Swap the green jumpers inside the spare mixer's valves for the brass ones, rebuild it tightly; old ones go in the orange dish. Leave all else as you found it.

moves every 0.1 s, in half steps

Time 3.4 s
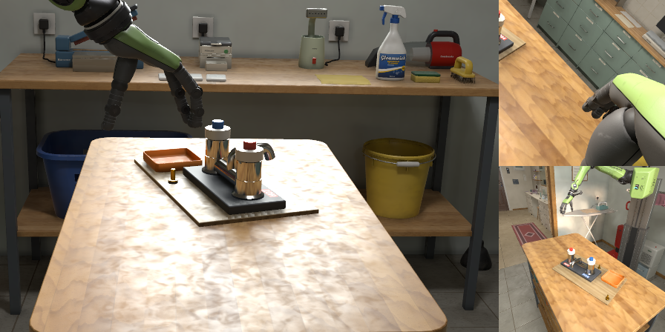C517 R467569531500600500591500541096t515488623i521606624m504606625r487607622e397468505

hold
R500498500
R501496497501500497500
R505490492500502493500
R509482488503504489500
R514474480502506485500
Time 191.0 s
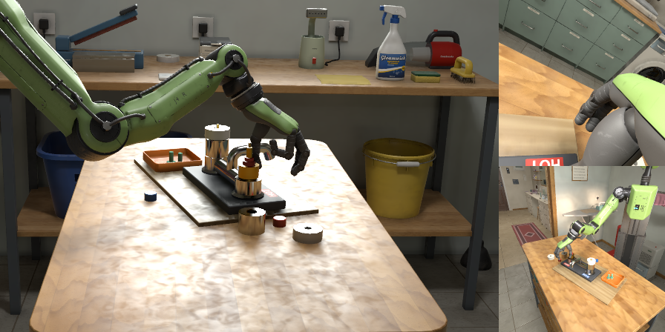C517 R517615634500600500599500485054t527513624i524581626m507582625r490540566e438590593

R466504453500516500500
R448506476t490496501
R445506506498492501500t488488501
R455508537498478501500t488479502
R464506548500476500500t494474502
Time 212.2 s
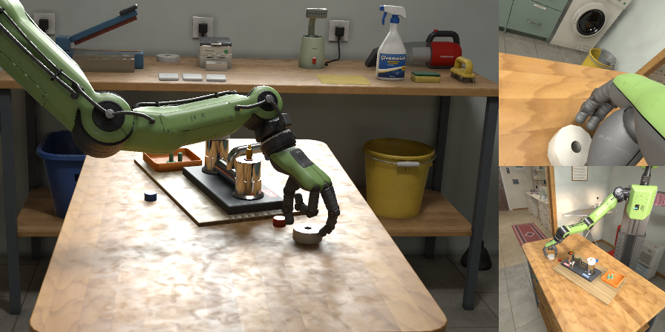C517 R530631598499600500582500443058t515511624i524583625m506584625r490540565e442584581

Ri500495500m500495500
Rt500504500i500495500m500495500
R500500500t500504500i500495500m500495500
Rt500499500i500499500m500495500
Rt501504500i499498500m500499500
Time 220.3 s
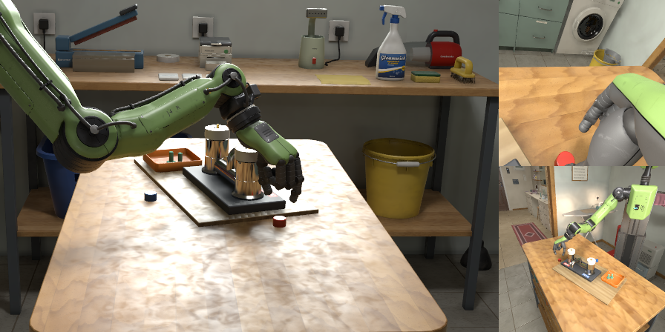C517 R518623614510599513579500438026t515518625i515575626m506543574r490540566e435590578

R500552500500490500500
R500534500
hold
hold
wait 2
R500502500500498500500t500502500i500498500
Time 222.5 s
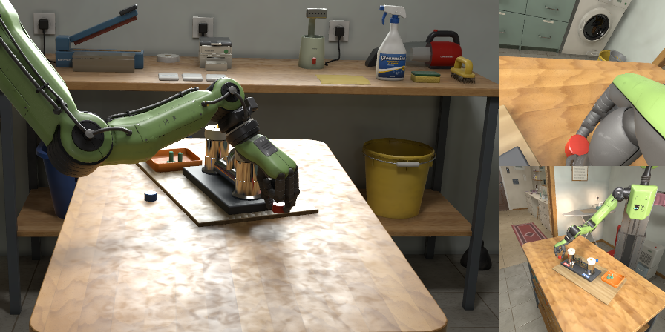C517 R518625614510599514580500440010t515528624i515563625m506544570r490540562e434591577

R491404515500510500500t501506499m500500497r500500497
R485404521500504500500i501494499m500500497r500501497
R476412533500494500500m500500497
R467424546500484500500i500495499m500501498
R457448559498472501500r500501499
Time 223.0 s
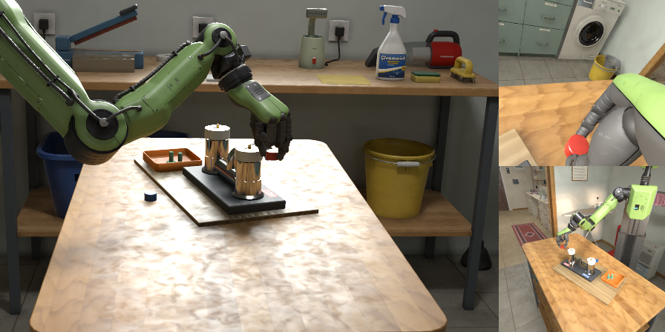C517 R513602621511598514580500441010t515528624i516563626m506544566r490541559e439587582

R451470570498466501500
R455494565501466502500i501494498
R466508551500472500500t501505499r500500501
R482510528500484500500
R495504510
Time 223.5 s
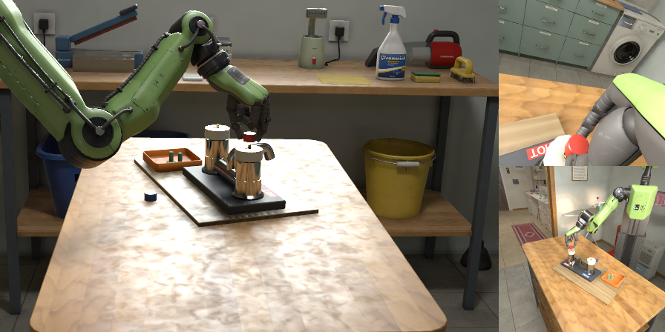C517 R503599634507599516593500463011t515528624i515563625m506545566r490542559e435592588

R499502503
hold
hold
hold
R500502500502502499500
R499504498503502498500
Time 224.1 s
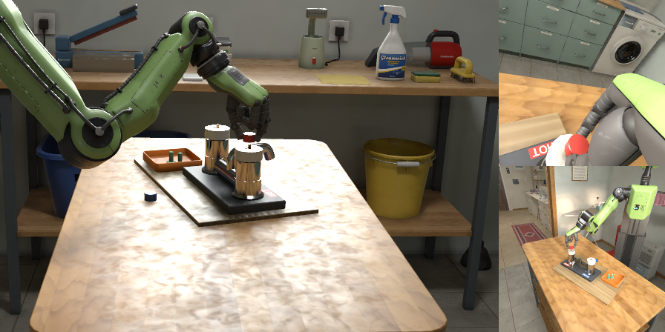C517 R503600634507598517593500462011t515528624i515563625m506545566r490542559e435592588

R499506498
R500506500
R500510500
R500512500
R500510500
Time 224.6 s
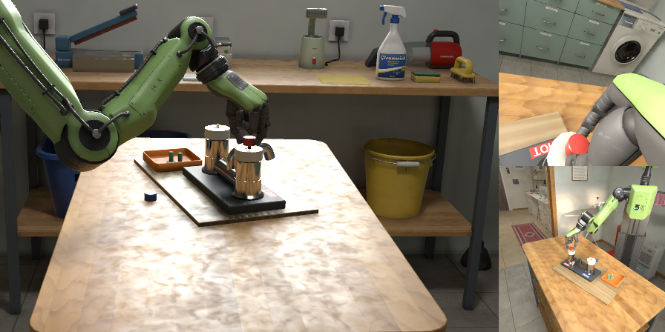C517 R503602634508598517592500462010t515529624i515563625m506545566r490542559e434593587

R500508500
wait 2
R498500501t500504499i500496499
Rt500501500i500499500
Rt500499500i500501500
Rt500497500i500502500
Rt500496500i500503500
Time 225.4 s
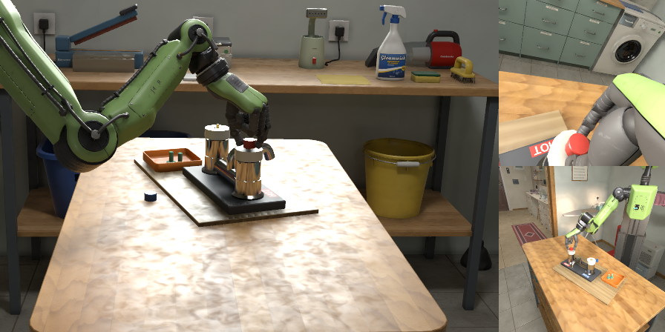C517 R503602634507598518592500462013t515527624i515565625m506545566r490542559e434593587

R503500501496494500500t500495500i500504500
R514498503478474506500t500494500i500507500m500499503r500499503
R526494508464454510500m500499505r500499505
R529494520472458508500m500499507r500499505
R528498527488474503500r500499504
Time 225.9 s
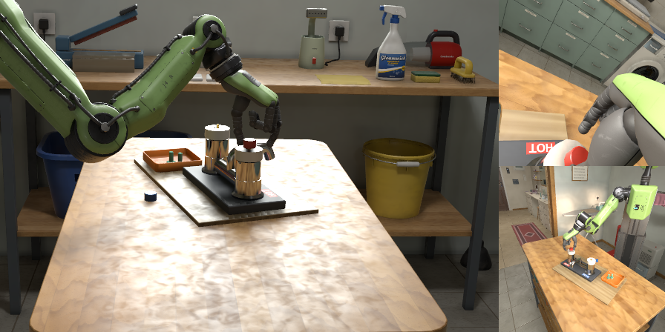C517 R507602636500600500599500488028t514516625i515573625m506543572r490541564e437590592

R531498516m500500503
R535500500502502499500t501507499m500500502
R530500480502512499500t499508499r500500501
R520500464502516499500t497508499
R500500458500518500500t495506499
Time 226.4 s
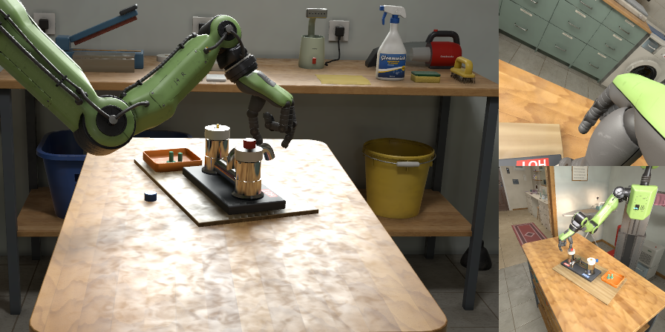C517 R514602634500600500598500482019t520524624i515573625m506543574r490540566e440588594

R481500462500516500500t493502500
R466502479500510500500t493497500
R463502497500500500500t495494501
R469502519500490500500t498491501
R480502533500484500500t501490502
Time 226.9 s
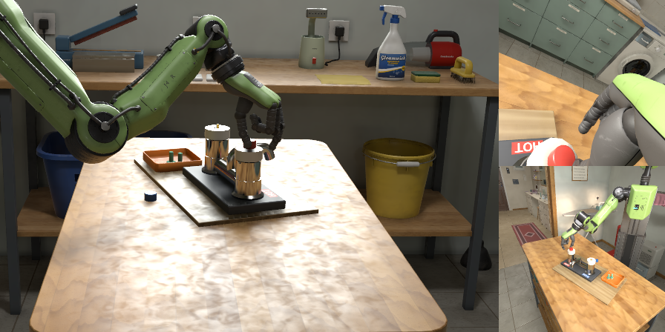C517 R507602632500600500598500481019t507524623i515573625m506543574r490540566e438590590

R498500539500482500500t504491502
R515500540502486499500t508495501
R529500524t509500501
R537500503500502500500t508505500
R531500478500510500500t505508500
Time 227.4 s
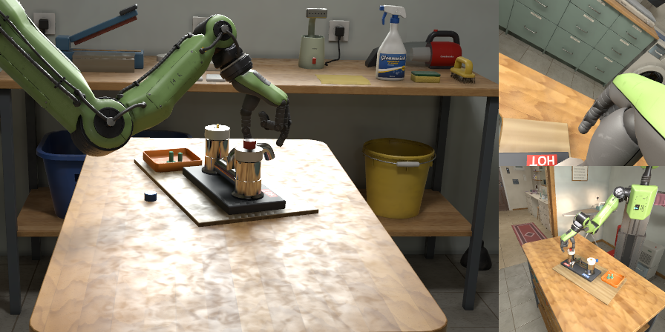C517 R512602637499600500599501488030t519513625i515573625m506543574r490540566e439589595

R519500465500516500500t501509499
R498500459500518500500t497508499
R481500462500518500500t494505499
R468502478t492500500
R460504496500500500500t492494501
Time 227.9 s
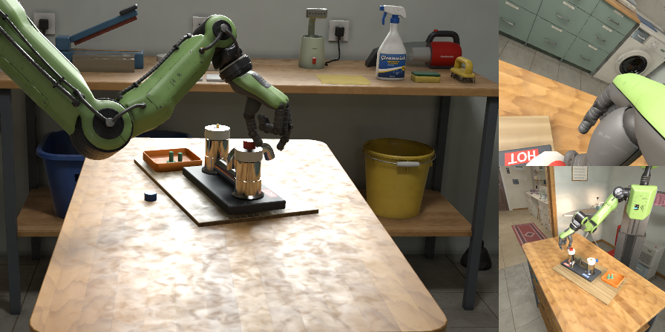C517 R510602630500600500597500476011t517532622i515573625m506543574r490540566e440588590

R464504517500488500500t493490502
R477504535500482500500t497486502
R496502543500482500500t503485502
R513500541500484500500t508490502
R531502523500492500500t510497501
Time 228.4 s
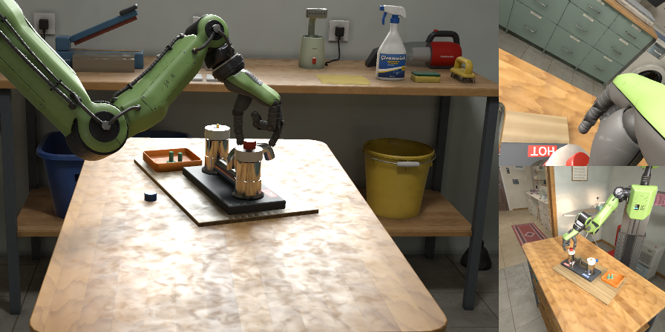C517 R508602638500600499600500490032t511512625i515573625m506543574r490540566e437590594

R537502503500502500500t508503501
R530502477500512500500t505506500
R518498463502516499500t502508500
R498500459500518500500t497509499
R480502463500516500500t494506500
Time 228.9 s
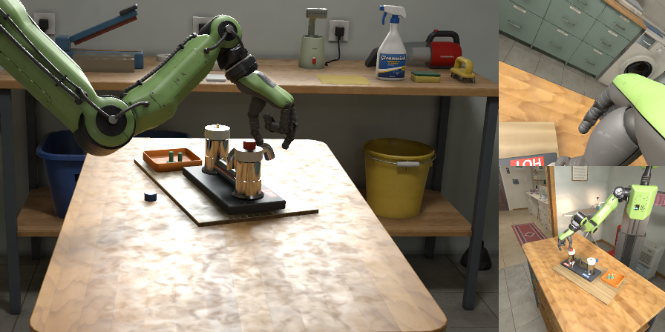C517 R513602632500600500598500479019t524524624i515573625m506543574r490540566e440587593

R467502476t492500500
R460504496500500500500t490495501
R463504520498488501500t492490501
R473504536498482501500t496487502
R475502532500486500500t501487502
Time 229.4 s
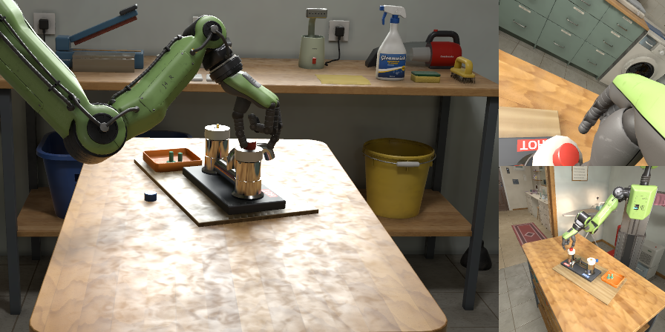C517 R506602633500600500599500484023t507520624i515573625m506543574r490540566e437590590

R473500521502492499500t506492501
R481500507500496500500t506497500
R490500499t504502500
Rt502504500
Rt501504500
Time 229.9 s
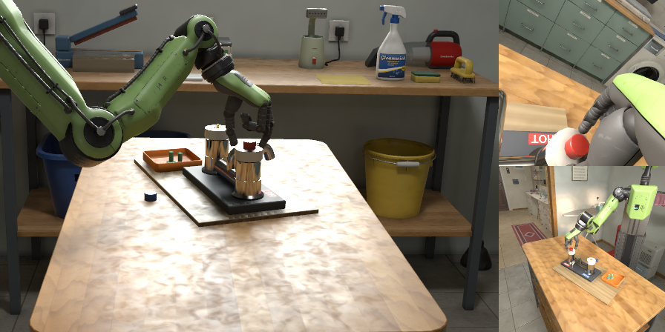C517 R503602635500600500599500487025t515519625i515573625m506543574r490540566e435592591

R503500498500502500500
R519502474500516500500
R534502456500526500500
R523502476500512500500
R505500516500492500500
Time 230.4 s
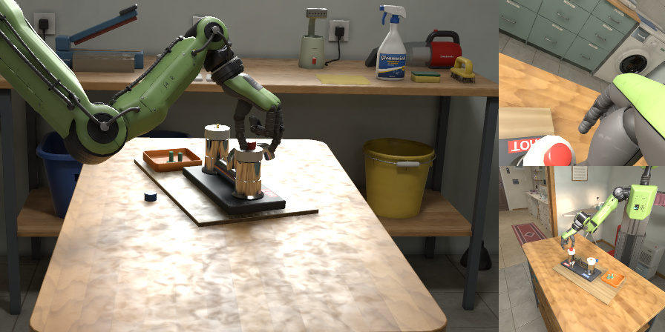C517 R507603630500600500597500478025t513519625i515573625m506543574r490540566e438590588

R498498539500480500500t501502500
R503498543500480500500t503502500
R511498540502482499500t506505500
R512498530502486499500t506507499
R487500506500496500500t505509499
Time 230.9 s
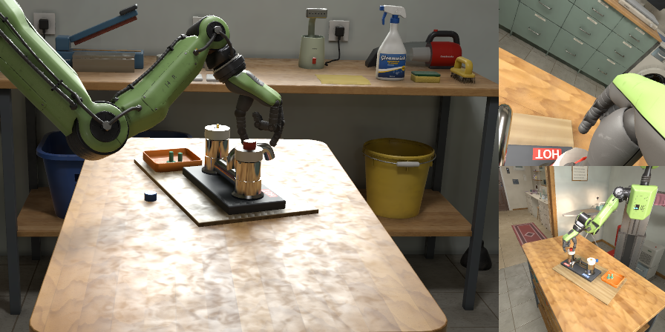C517 R508603639500600500600500492023t516521624i515573625m506543574r490540566e437590595

R462500476500508500500t502504499
R483500449500524500500t499499500
R520498441500532500500
R525500473500516500500
R508502516500492500500t499501500
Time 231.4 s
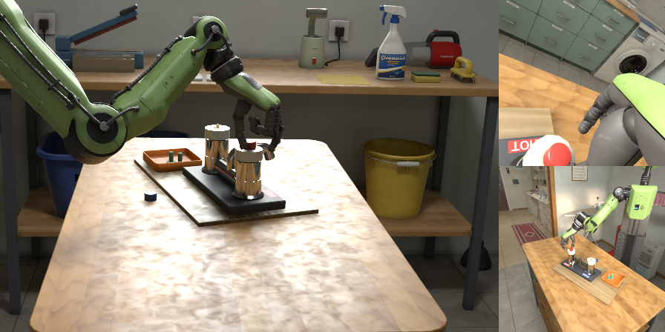C517 R507603630500600500597500478024t513519624i515573625m506543574r490540566e438590588

R498502539500480500500
R502498541500480500500
R511498540500484500500t508502501
R514498538502486499500t510505501
R498500527500488500500t507508500
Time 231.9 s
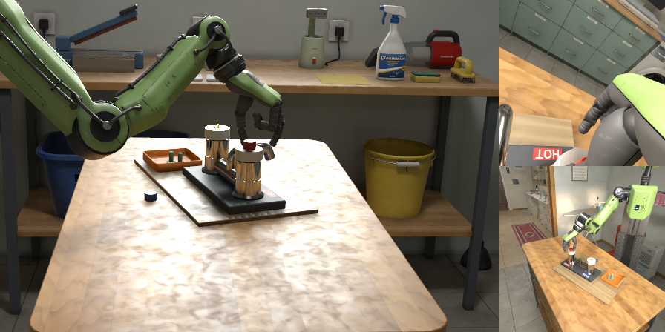C517 R508603640500600500600500493024t516519625i515573625m506543574r490540566e437590595

R475500508t502504500
R468500482500506500500t499500500
R474498465502514499500t498499500
R488500472500512500500t498499500
R498500489500506500500
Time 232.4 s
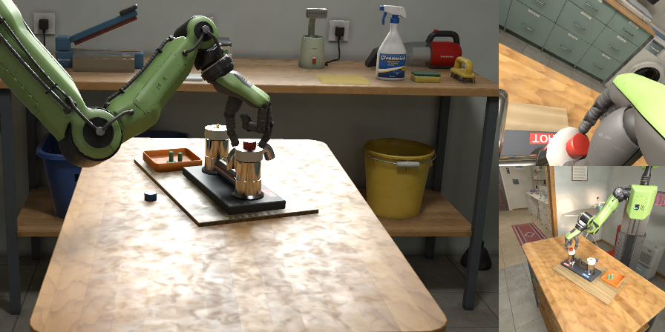C517 R503603635500600500599500487022t516521625i515573625m506543574r490540566e435592591

hold
hold
R499498503484472500500t500502500i500497500
R499498505465444500500t500507499i500495499m500500499r500500499
R498500508456426497500t500504500i500497500m500501500r500499500
